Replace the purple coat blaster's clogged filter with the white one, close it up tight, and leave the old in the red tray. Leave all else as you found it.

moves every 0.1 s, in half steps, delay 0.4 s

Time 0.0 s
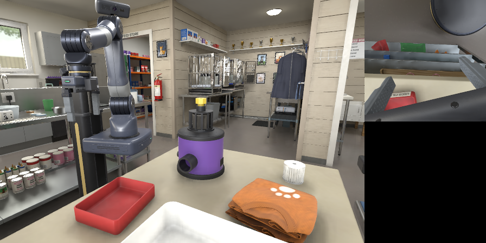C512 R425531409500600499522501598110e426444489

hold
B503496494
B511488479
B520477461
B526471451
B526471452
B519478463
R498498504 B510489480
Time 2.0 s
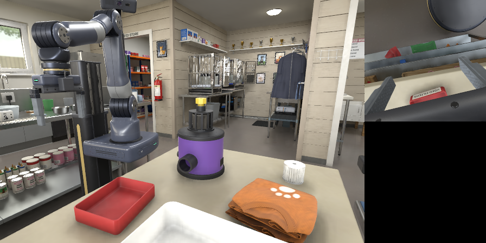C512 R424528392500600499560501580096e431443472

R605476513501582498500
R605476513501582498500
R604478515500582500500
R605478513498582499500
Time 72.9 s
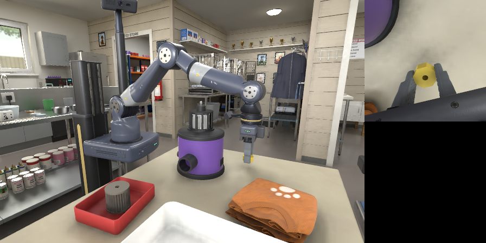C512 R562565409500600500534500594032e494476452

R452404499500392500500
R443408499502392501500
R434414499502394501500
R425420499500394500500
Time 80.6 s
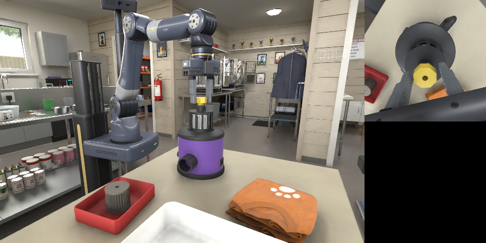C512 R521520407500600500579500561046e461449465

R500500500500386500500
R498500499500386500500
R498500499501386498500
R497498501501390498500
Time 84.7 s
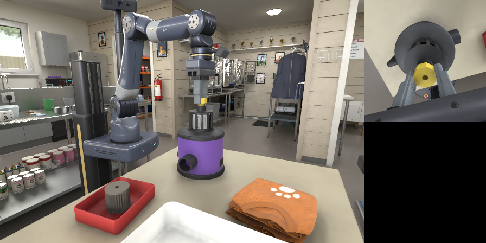C512 R521520407500600499445499416033e460449466

R497500501501452498500
R497498501500410500500
R500498500500390500500
R500500500500386500500
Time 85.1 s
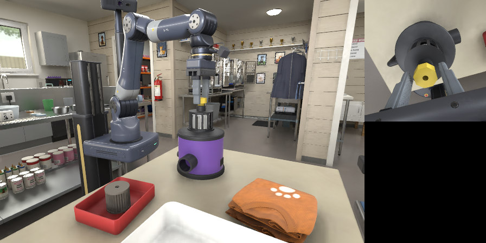C512 R521520407500600500446500416046e461449465

R499500502501388498500
R499498502501386498500
R498498499500386500500
R498500499500386500500
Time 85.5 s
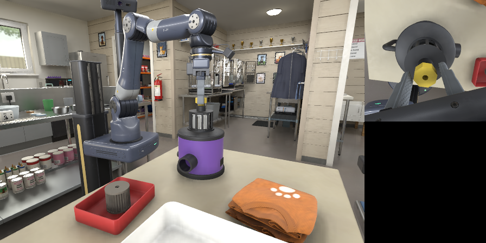C512 R521520407500600500509500400046e461449465

R497500501500388500500
R497498501500388500500
R499498502501386498500
R500500500501388498500
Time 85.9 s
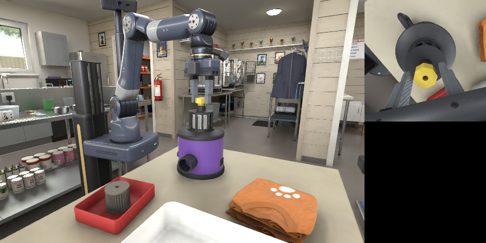C512 R521520407500600500582500442046e461449465

R498500499500388500500
R497498501500388500500
R499498502500388500500
R500498500500388500500
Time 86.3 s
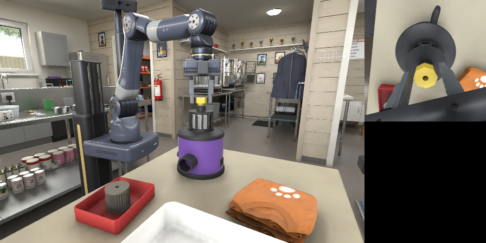C512 R521520407500600500597500524046e460449466

R500500500500384500500
R497500501500388500500
R497498501500386500500
R498498499501386498500
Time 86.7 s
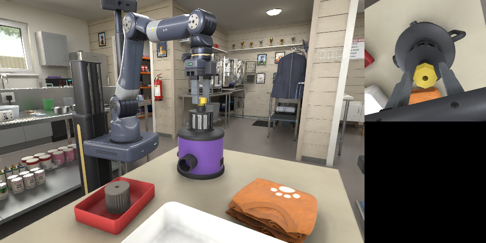C512 R521520407500600500546500589046e461449465

R500500500501386498500
R500500500500394500460
R499498502500436500460
R497498501500478500460
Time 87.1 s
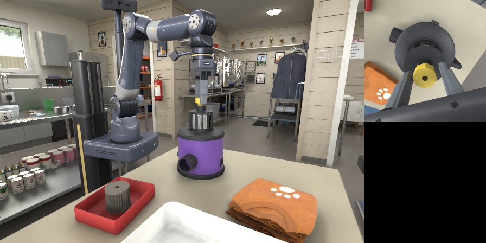C512 R521520407500600500463500593046e460449465

R497500501500496500464
hold
hold
R498500499500510500500
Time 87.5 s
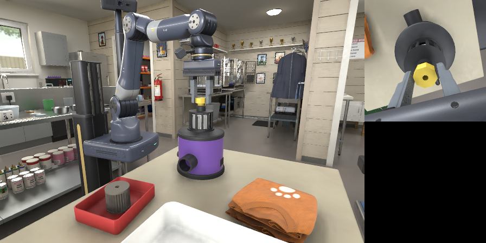C512 R521520408500600500416500555033e461449465

R498500499500548500500
R498500499500590500500
R498500499499610502500
R497500501499612502500
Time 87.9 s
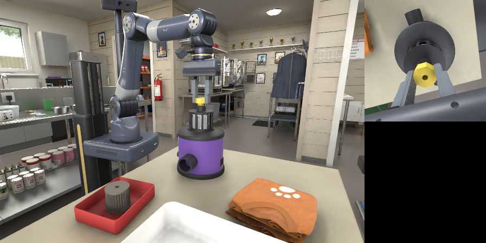C512 R521520408500600500418500557032e461449465

R497500501499614502500
R497500501499612502500
R497500501499614502500
R497500501499614502500
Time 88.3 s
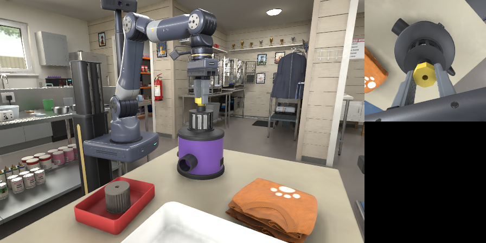C512 R521520407501600500479500598032e460449465

R497500501501614503500
R497500501501614503500
R497500501501614503500
R496500503501614503500
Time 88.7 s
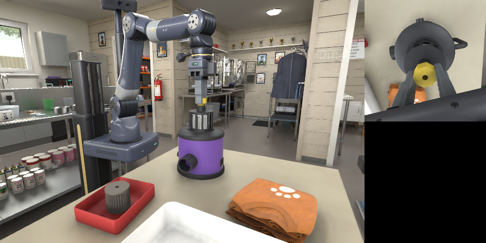C512 R521520407501600500560500580032e460449466

R498500504501612503500
R498500504501614503500
R499500502501616503500
R499500502502614501500
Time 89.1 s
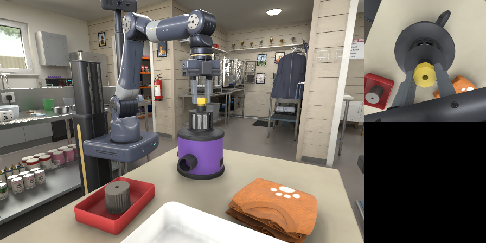C512 R521520407501600499600499508032e460449466

R499500502502614501500
R499500502502612501500
R499500502502614501500
R499500502502612501500
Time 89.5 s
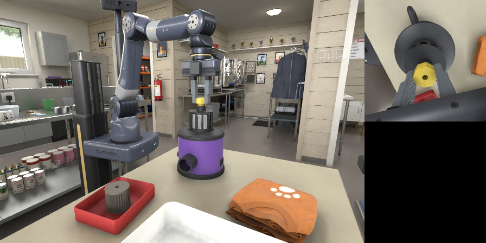C512 R521520407501600499570499429032e460449466

R499500502502612501500
R499500502503606499500
R500500500503566499500
hold
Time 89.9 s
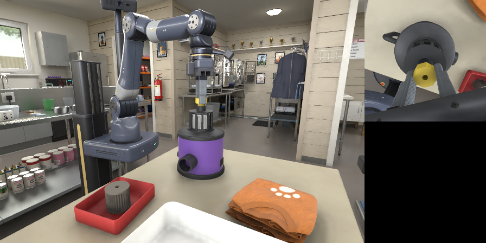C512 R521520407500600499493499400032e460449466

R500500500503504499500
hold
hold
R500500500503500499514
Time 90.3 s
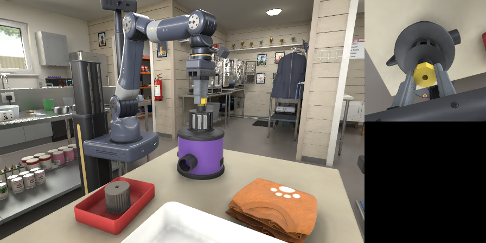C512 R521520407500600499446499416032e460449466

hold
hold
hold
R499498502500492500500
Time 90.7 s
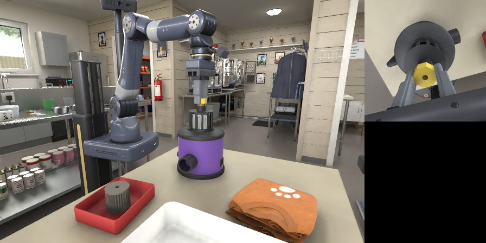C512 R521520407500600499445499417034e461449466

R499498502500452500500
R497498501501410498500
R498498499501390498500
R498500499500388500500
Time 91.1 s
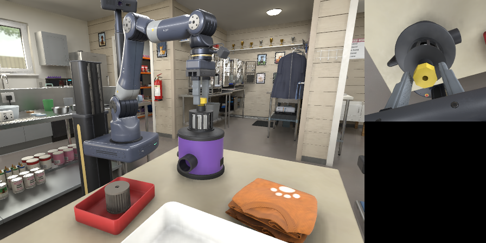C512 R521520407500600500447500415046e461449465

R500500500500386500500
R499498502501386498500
R499498502501386498500
R497500501500386500500
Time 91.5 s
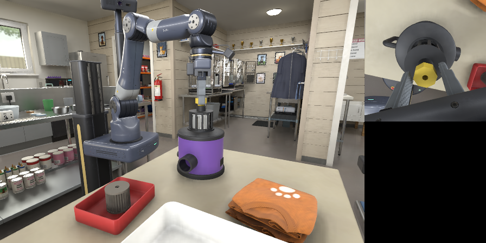C512 R521520407500600500520500402046e461449465

R498500499500390500500
R500498500501386498500
R500498500501388498500
R497500501500386500500
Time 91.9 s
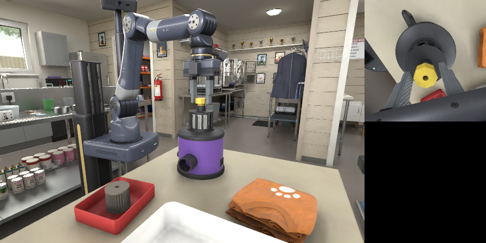C512 R521520407500600500587500451046e461449465

R497500501500384500500
R499498502500386500500
R500498500500388500500
R498500499501388498500
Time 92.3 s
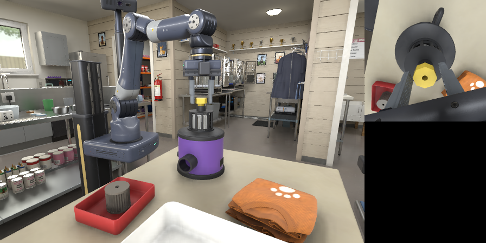C512 R521520407500600500594500533046e461449465

R498500499501386498500
R497498501500386500500
R499498502500388500500
R499498502500388500500
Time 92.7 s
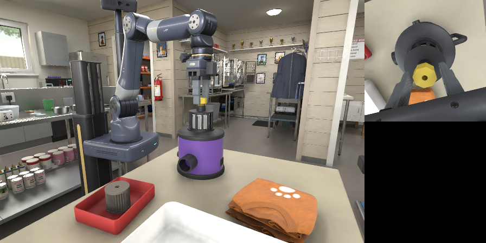C512 R521520407500600500536500593046e461449465

R498500499500386500500
R498500499501396498460
R500500500501436498460
R499498502500478500460
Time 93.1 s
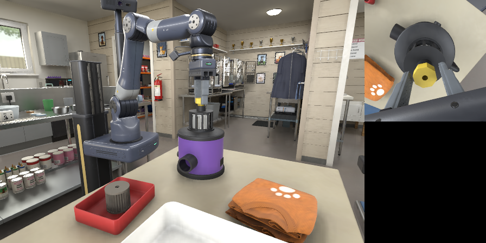C512 R521520407500600500453500588046e461449465

hold
R499498502500508500500
R499498502500544500500
R499498502499582502500
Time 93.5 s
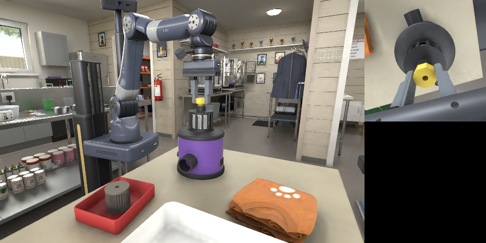C512 R521520407500600500416500555033e461449465

R499498502499600502500
R499498502499604502500
R499498502499602502500
R499498502499606502500
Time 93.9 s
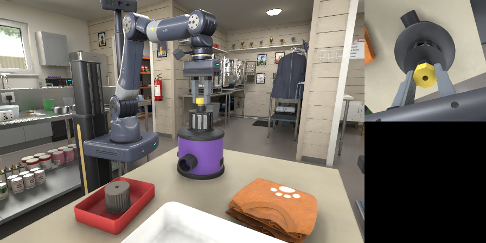C512 R521520407500600500437500578033e461449465

R499498502499604502500
R497498501499602502500
R497498501499602502500
R499498502499602502500
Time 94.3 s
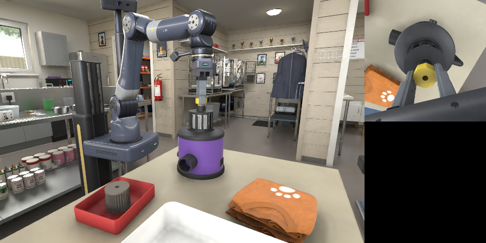C512 R521520407500600500511500599033e460449465

R499498502501604503500
R499498502501604503500
R499498502501604503500
R499498502501604503500
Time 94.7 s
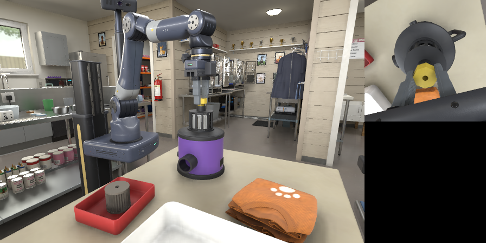C512 R521520407501600500584499555033e460449466

R497498501501602503500
R497498501501602503500
R499498502501606503500
R499498502502602501500
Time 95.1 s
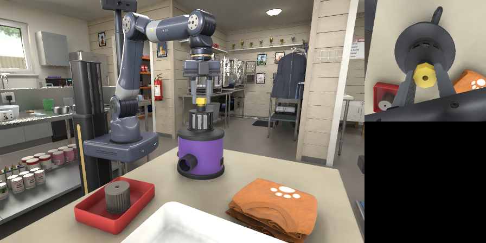C512 R521520407501600500599499489032e460449466

R499498502502586501500
R499498502502570501500
R499498502502562501500
R499498502502556501500
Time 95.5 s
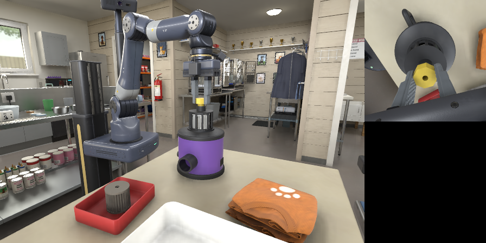C512 R521520407501600499564499423032e460449466

R499498502502536501500
R499498502502516501500
hold
hold
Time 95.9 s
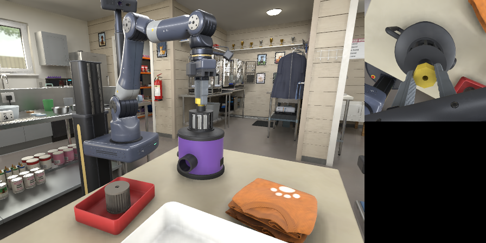C512 R521520407500600499522499403032e460449466

R499498502500504500518
hold
hold
R498500499
hold
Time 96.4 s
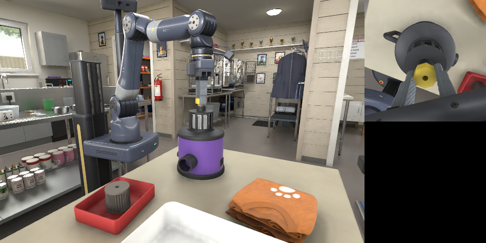C512 R521520407500600499517500402033e461449466

hold
R497484501500500500540
R497458501500500500540
R488440510501500498540
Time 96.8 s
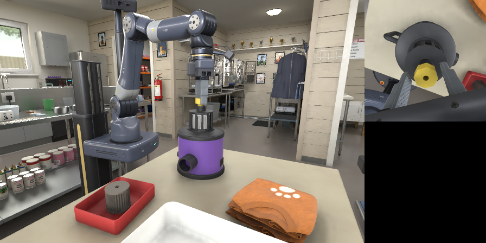C512 R521520407500600499516500401051e461449466

R472436526500500500540
R455446543500500500540
R441458558500500500532
R439474557
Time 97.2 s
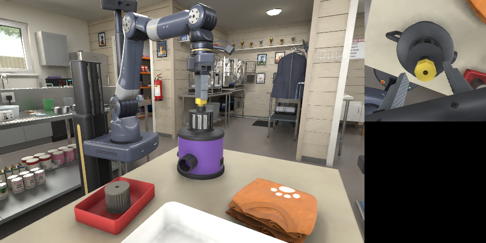C512 R520513408500600500516500401069e459448467

R450486547
R470494530
R487498514
hold
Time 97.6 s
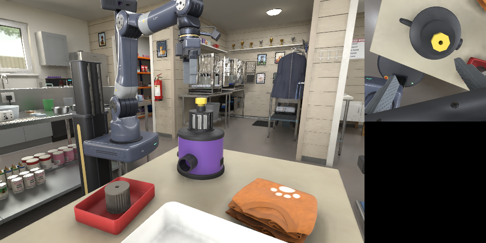C512 R509503419500600499516499401105e447443478

hold
hold
hold
hold
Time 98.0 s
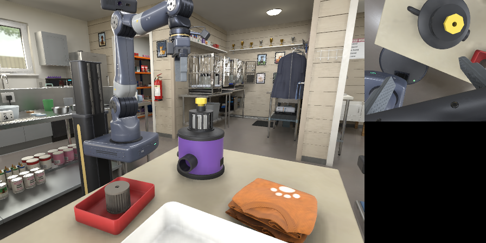C512 R505503423500600500516499401110e444442482

hold
hold
hold
hold
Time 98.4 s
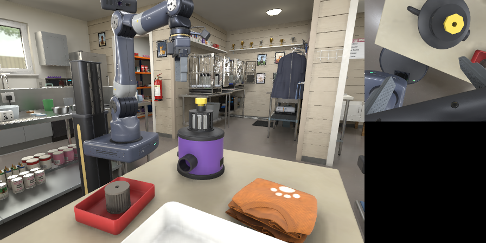C512 R505503423500600500516500401110e444442482

hold
hold
hold
hold
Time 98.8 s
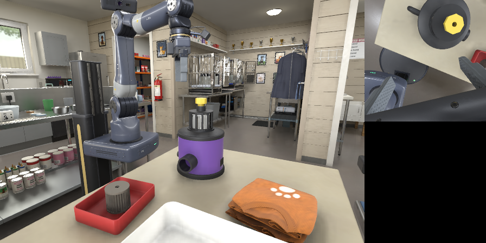C512 R505503423500600500516500401110e444442482

done
